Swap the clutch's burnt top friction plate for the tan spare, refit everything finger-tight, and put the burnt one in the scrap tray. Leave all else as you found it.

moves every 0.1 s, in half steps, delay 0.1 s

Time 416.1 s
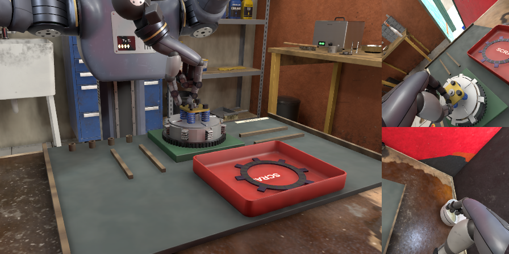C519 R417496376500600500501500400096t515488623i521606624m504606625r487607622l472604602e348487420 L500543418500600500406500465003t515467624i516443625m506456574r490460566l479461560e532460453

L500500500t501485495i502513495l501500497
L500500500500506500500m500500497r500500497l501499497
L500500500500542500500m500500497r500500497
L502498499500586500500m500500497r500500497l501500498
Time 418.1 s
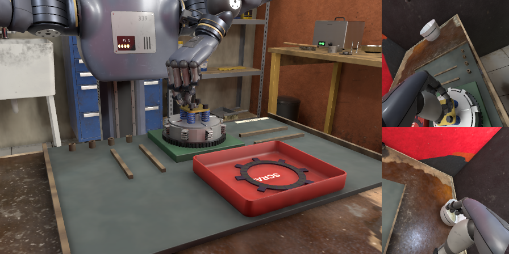C519 R417496376500600500501500400096t515488623i521606624m504606625r487607622l472604602e348487420 L499543419501600500576500565000t515464624i516444625m506455562r490457556l478458551e575469482

L501500497500576500500e515618471
L502500499500584500500e493602458
L502500499502596499500
L502500499502606499500
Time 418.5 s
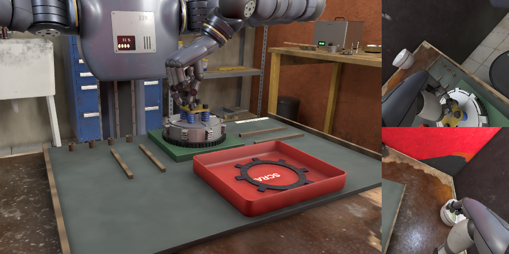C519 R417496376500600500501500400096t515488623i521606624m504606625r487607622l472604602e348487420 L499543419501600499599499511000t516464623i516444625m506455562r490457556l478458551e579492477

L502500499502610499500e440520427
L500500500502610499500
L500500500502610499500e424500428
L500500500502610499500t499490497i502514495
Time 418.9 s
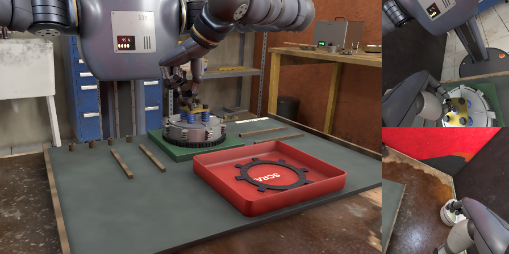C519 R417496376500600500501500400096t515488623i521606624m504606625r487607622l472604602e348487420 L499543419500600499576499435000t516463623i516443625m506455562r490457556l478458551e567498462

L500500500501610497500e424476446
L499500498501610497500e423436456
L499498498500610496500e424412469
L500498500500588496500t501492498i502509497e442432482
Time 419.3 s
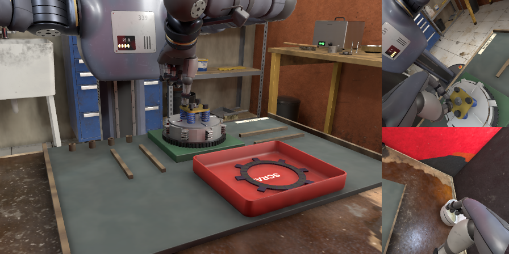C519 R417496376500600500501500400096t515488623i521606624m504606625r487607622l472604602e348487420 L499543419499600499503499400000t515463624i516443625m506455562r490457556l478458551e551491451

L500498500501510497500t500498499i500503499
L500496500502430499500t500501500i500499500e527500513
L502496499500396500500t499502500i499498500e549496528
L500494500500392500500t500502500i500498500
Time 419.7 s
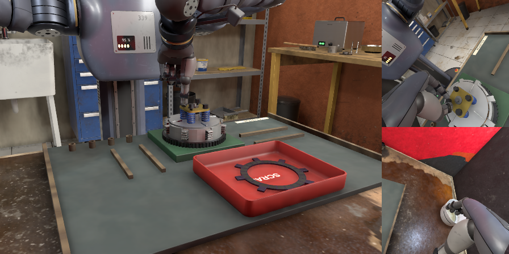C519 R417496376500600500501500400096t515488623i521606624m504606625r487607622l472604602e348487420 L499543419500600500513500401002t515465624i516442625m506455562r490457556l478458551e548484450

L498494501500392500500e570496548
L500496500500390500500e571488558
L500498500500390500500e571480567
L500498500499392503500e564474572
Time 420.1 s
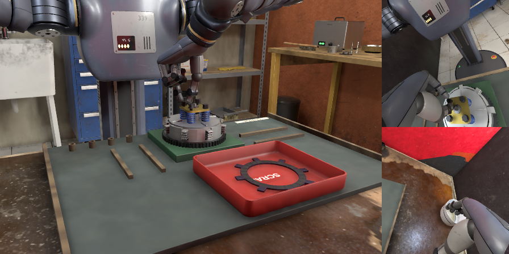C519 R416496376500600500501500400096t515488623i521606624m504606625r487607622l472604602e348487420 L499542418501600500582499443004t515467624i516441625m506455562r490457556l478458551e562482460

L500500500498392501500i499499500m500500502r500501501l500501501
L501500502498392501500r500501502e533446569
L501500502498398501500m500500503r500500503
L500500500498406501500t500501500i500499500m500501506r500501504l501501505e478400545
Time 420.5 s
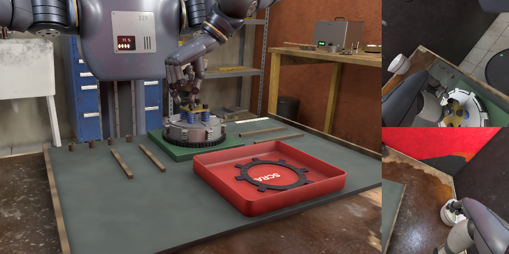C519 R417496376500600500501500400096t515488623i521606624m504606625r487607622l472604602e348487420 L499542418501600500598499521004t515467624i516440625m506455564r490458557l478459551e573474475

L498498501499432503500i500499500m500500505l501501504
L498498501501462502500m500501507r500503504
L500500500500478500500m500501504r500502504l500500502
L502500499499484498500m500501504
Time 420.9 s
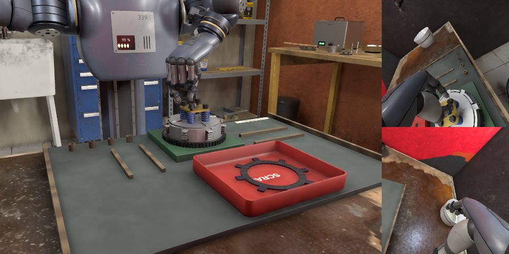C519 R416496376500600500501500400096t515488623i521606624m504606625r487607622l472604602e348487420 L499542419500600501579500561005t515468624i516439625m507456571r490460562l479460555e568456482

L500500500500484500500l500500502
L498500501500484500500m500500502r500500502l500500502
L498500501500484500500
L499500498500482500500
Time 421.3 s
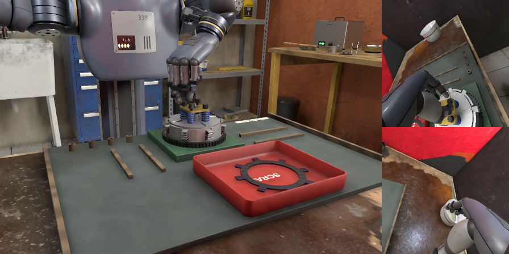C519 R417496376500600500501500400096t515488623i521606624m504606625r487607622l472604602e348487420 L499542418500600500571500570005t515467624i516439625m507457574r490460565l478460558e561449482

L502500499500482500500r500499501l500500501
L500498500499484498500
L500498500499484498500e458472503
L501500502500482500500l501501501e477484502
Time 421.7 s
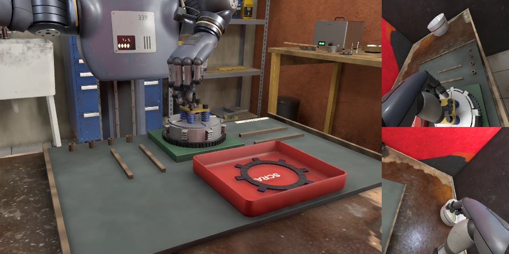C519 R417496376500600500501500400096t515488623i521606624m504606625r487607622l472604602e348487420 L499542418500600500561500579005t515467624i516439625m507457574r490460566l478460559e551440482

L503502501500482500500e485490501
L502500499500480500500
L498500501500476500500e508506499
L497498499501476502500e532520499
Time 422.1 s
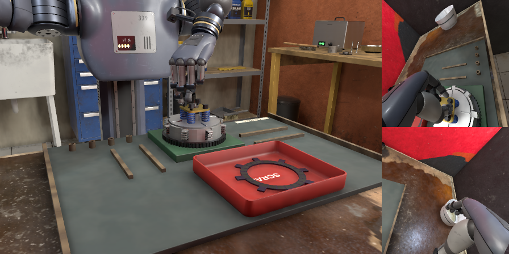C519 R417496376500600500501500400096t515488623i521606624m504606625r487607622l472604602e348487420 L499542418501600500549499587005t515467624i516439625m507457574r490460566l479461560e547438483

L501498497500476500500
L502500499500476500500
L500500500500476500500
L498500501500476500500
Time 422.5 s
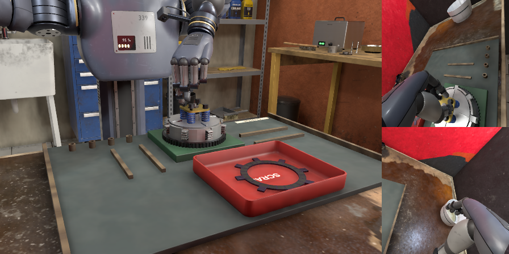C519 R417496376500600500501500400096t515488623i521606624m504606625r487607622l472604602e348487420 L499542418500600501532499595005t515467624i516439625m507457574r490460566l479461560e553442482

L500500500500476500500
L500500500500470500500
L501500502500442500500
L500500500500410500500
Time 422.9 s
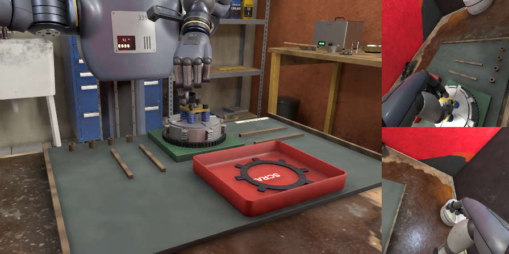C519 R417496376500600500501500400096t515488623i521606624m504606625r487607622l472604602e348487420 L499542418500600501509499600005t515467624i516439625m507457574r490460566l479461560e553443480

L499500498500394500500e457524437
L499500498499390498500e478560421
L503504501500390500500e476568421
L503506503500390500500
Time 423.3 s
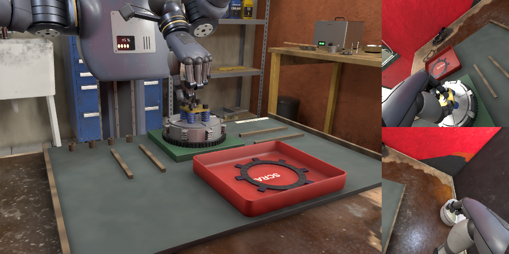C519 R416496376500600500501500400096t515488623i521606624m504606625r487607622l472604602e348487420 L499542418500600500435500576005t515467624i516439625m507457574r490460566l479461560e546449468

L499504503502390499500
L497504503502392499500t500501500i500502500
L500506500500392500500i500503500
L502504499500398500500i500504500
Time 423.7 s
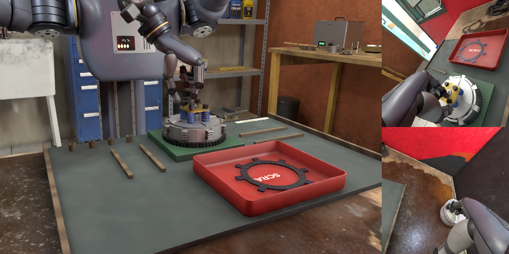C519 R416496376500600500501500400096t515488623i521606624m504606625r487607622l472604602e348487420 L499543419500600500400500503004t515468624i516441625m507456574r490460566l479461560e535457456

L500502500500438500500t501500500i500499500
L500502500500480500500t501495499i501503499m500500499r500500499l500500499
Lt501490498i501508497m500500497r500500497l500500497
Lt501487496i502512495l501500497
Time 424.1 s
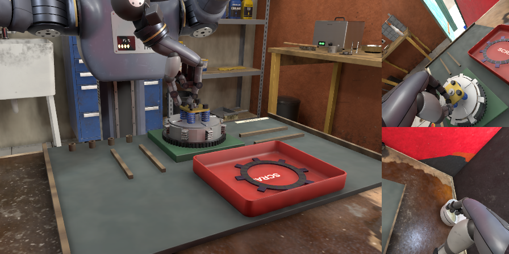C519 R416496376500600500501500400096t515488623i521606624m504606625r487607622l472604602e348487420 L499543418500600500406500465002t515467624i516443625m507456574r490460566l479461559e532461452

L500500500501508502500m500500497r500500497
L500500500500546500500t501489497i502511496m500500497r500500497l501499497
L500498500500588500500m500500497
L500498500500606500500m500500497r500500497
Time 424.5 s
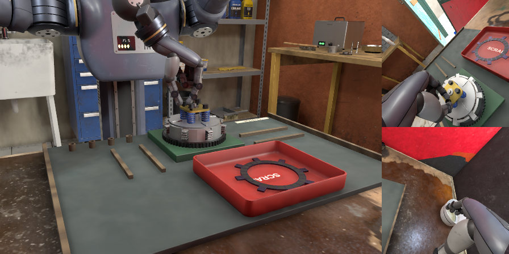C519 R416496376500600500501500400096t515488623i521606624m504606625r487607622l472604602e348487420 L499544418500600500401500489000t515464623i516444624m507456570r490460562l479461556e533460453

L500500500500608500500m500500497r500500497l500500498
L502500499500608500500e564486540
L500500500500608500500t501488496i502511496m500500497r500499497l500500498
L500500500500608500500e585504555
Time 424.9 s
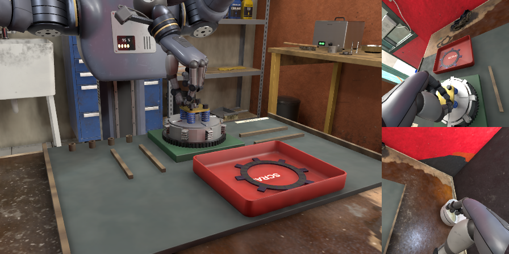C519 R416496376500600500501500400096t515488623i521606624m504606625r487607622l472604602e348487420 L499543418500600501425500566000t516465624i516445624m507456567r491460559l479460553e544457460

L500500500500608500500m500500497l500499498
L500500500500608500500r499499499e591522566
L502500499501606502500e579522566
L503500501499590503500m500499499r499499499l500499499
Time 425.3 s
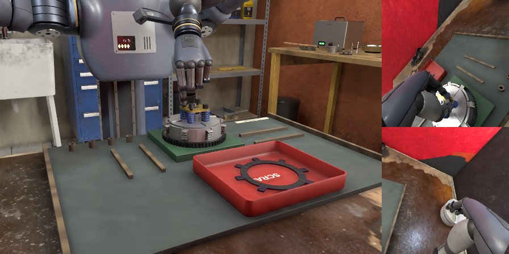C519 R417496376500600500501500400096t515488623i521606624m504606625r487607622l472604602e348487420 L499544418501600501498499600000t516464624i517444625m507456564r490459557l479459551e562460473

L503500501501572502500e528500539
L502502499503564501500
L502500499500560500500
L502500499499558503500e526536507
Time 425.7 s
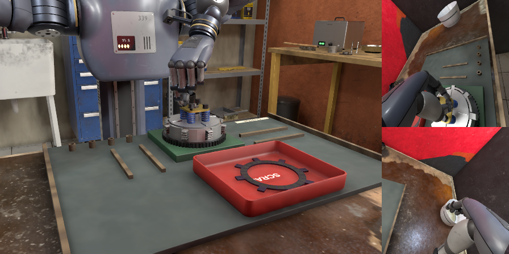C519 R416496376500600500501500400096t515488623i521606624m504606625r487607622l472604602e348487420 L499544419501600501552499586000t516464623i517444625m507455563r490458556l478458551e570461481

L501500497501556502500e538572498
L501500497500556500500e540594493
L501500497500566500500e530610482
L502500499500576500500e515618473
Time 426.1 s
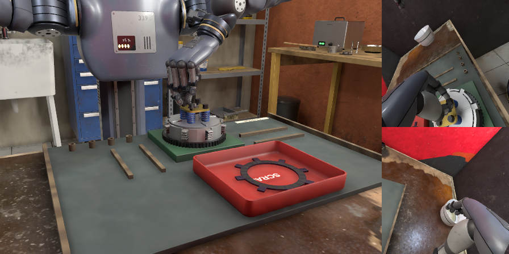C519 R417496376500600500501500400096t515488623i521606624m504606625r487607622l472604602e348487420 L499543418500600500583499556000t516464624i517444625m507455563r490458556l478458551e577474482

L502500499500584500500e497598463
L502502499500596500500
L500502500499606498500
L500500500499610498500e440520427
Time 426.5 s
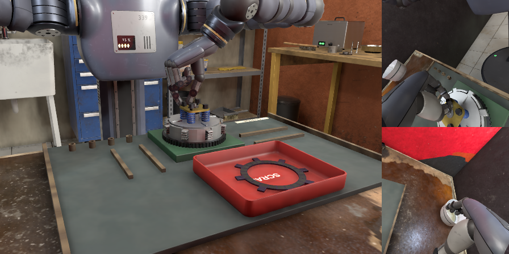C519 R417496376500600500501500400096t515488623i521606624m504606625r487607622l472604602e348487420 L499544419500600500600500492000t516463623i517443625m507455563r490458556l478458551e577495473

L502500499501612497500
L500500500501612497500e424504428
L499502498501610497500t499491497i501513495r500499499e423496437
L499502498501610497500e421472444
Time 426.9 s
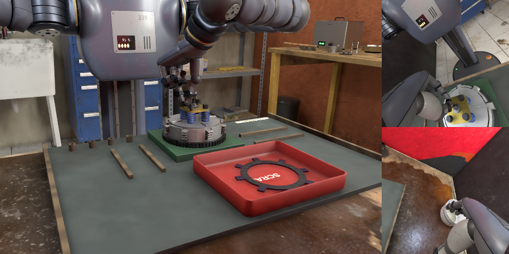C519 R417496376500600500501500400096t515488623i521606624m504606625r487607622l472604602e348487420 L499543419500600499568500427000t516463623i517443625m507455563r490458556l478458551e563498458

L500500500499610498500e423434456
L500500500499610496500e426418468
L502498499499590496500t500493498i502509497e444434483
L502498499499510498500t500498499i500502499e484468498
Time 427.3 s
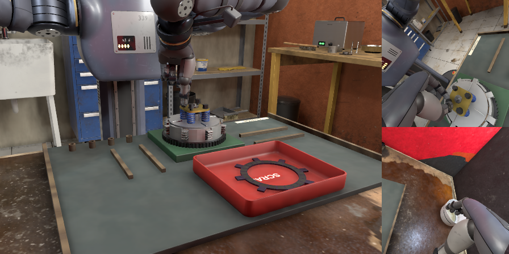C519 R417496376500600500501500400096t515488623i521606624m504606625r487607622l472604602e348487420 L499544419499600500484500401000t516464624i516444625m507455563r490457556l478458550e548487449

L500498500499430498500t500501500i500499500
L502496499499396498500t500502500i500498500e548500525
L502496499499392498500i500499500
L500494500500392500500e568490549
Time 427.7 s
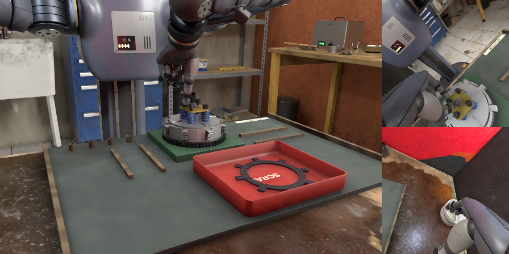C519 R417496376500600500501500400096t515488623i521606624m504606625r487607622l472604602e348487420 L499543419500600500533500406003t516466624i516441625m507455563r490457556l478458550e551484452

L498496501501392502500t500499500
L500498500500390500500e567480564
L502498499500390500500t500499500i500499500m500500502r500501501l500501501
L502498499498392501500t499501500i499498500m500499504r500501502l500501503e552460574
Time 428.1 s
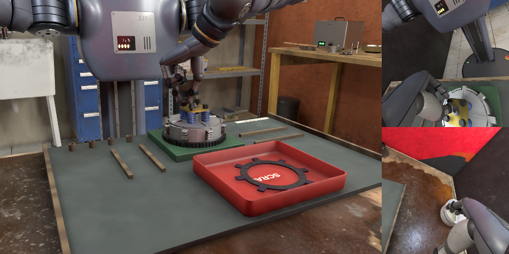C519 R417496376500600500501500400096t515488623i521606624m504606625r487607622l472604602e348487420 L499542418501600501592500461002t516465624i516441625m507455563r490457556l478458550e566481464

L500500500498394501500r500502506
L500500500498398501500t499502500m500499503e510424560
L500500500500404500500i500499500m500502504r500501503l501501504
L499498503500432500500m499502504r500500502
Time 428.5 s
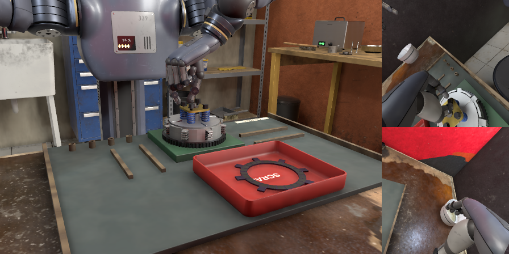C519 R417496376500600500501500400096t515488623i521606624m504606625r487607622l472604602e348487420 L499543418500600501592500538005t515467624i516439625m507454567r490459561l478459553e573469478

L498498501498464501500m499501503r500500502l500500503
L502500499500480500500t500501501m499500502l500500503
L502502499500482500500m500500502r500500502l500500502
L500500500499482498500m500500502r500500502e462456502
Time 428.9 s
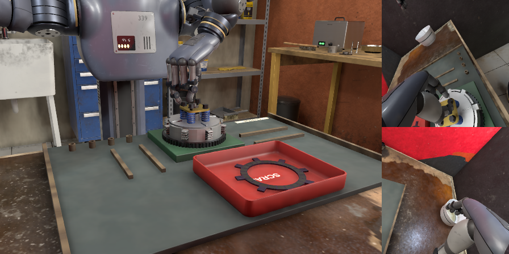C519 R417496376500600500501500400096t515488623i521606624m504606625r487607622l472604602e348487420 L499542418500600501578500563006t515468624i516439625m506456571r490459563l478460558e567455482

L498498501499484498500m500500502r500500502l501500501
L498500501500484500500m500500502r500500502
L500500500500484500500
L502500499500484500500l500501501
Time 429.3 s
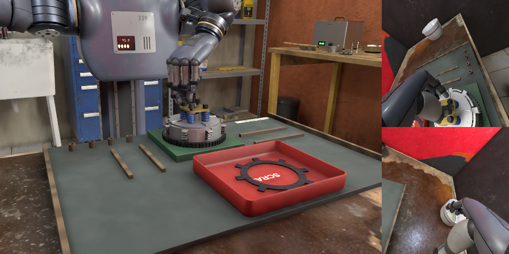C519 R416496376500600500501500400096t515488623i521606624m504606625r487607622l472604602e348487420 L499542418500600500569500573006t515468625i516439625m506456573r490460565l479460559e559447482

L500500500500482500500
L500500500500482500500e457468499
L501500502499482498500e475482501
L501500502500482500500e485490501
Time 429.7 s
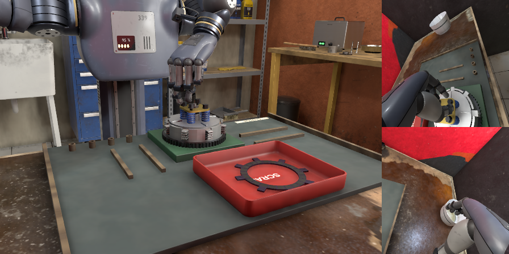C519 R416496376500600500501500400096t515488623i521606624m504606625r487607622l472604602e348487420 L499542418500600500559500581006t515468625i516439625m506456574r490460566l479461560e549439482

L500498500500478500500e487492501
L500500500500478500500e511506500
L499500498500476500500
L501500497500474500500
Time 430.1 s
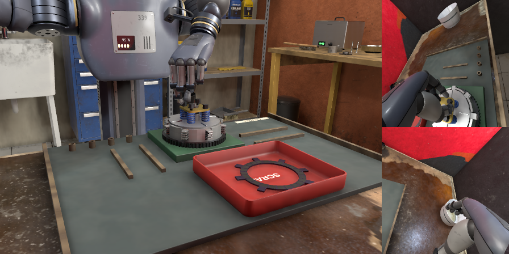C519 R416496376500600500501500400096t515488623i521606624m504606625r487607622l472604602e348487420 L499543419500600500545499589006t515468625i516439625m506456574r490460566l479461560e548438483

L502498499500476500500
L500498500500476500500
L498500501500476500500
L500500500500476500500
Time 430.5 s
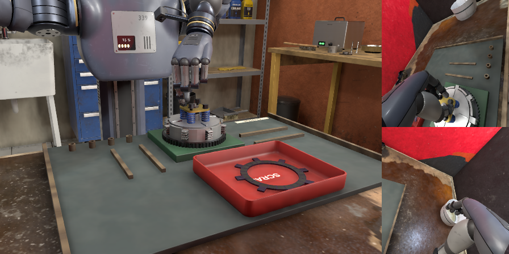C519 R417496376500600500501500400096t515488623i521606624m504606625r487607622l472604602e348487420 L499542418500600501530499596006t515468625i516439625m506456574r490460566l479461560e553442482

L500500500498468501500
L501502502500438500500
L500500500500408500500e463510452
L499500498500394500500e464530434
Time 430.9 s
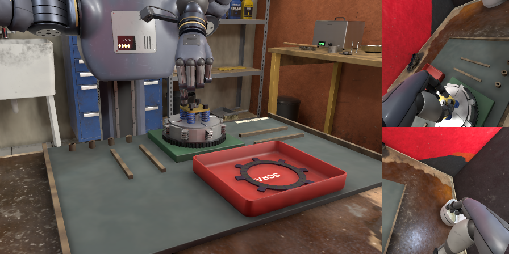C519 R417496376500600500501500400096t515488623i521606624m504606625r487607622l472604602e348487420 L500542418500600500489500599006t515468625i516439625m506456574r490460566l479461560e551443478

L500502500500390500500e475556422
L501504502502390499500e462552427
L501504502502390499500
L499504503502390499500
